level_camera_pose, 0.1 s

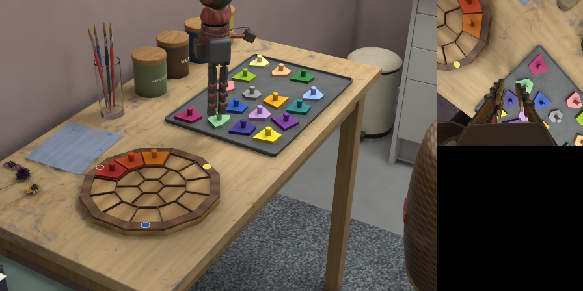R -13 783 1439, -1 100 0, -26 0 97, 27. Base. Camera 1721, 0 53 85, 100 0 0
R497696610499600500474500597027 B500500500

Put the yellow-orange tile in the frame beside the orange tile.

R510696622500600500503500600027
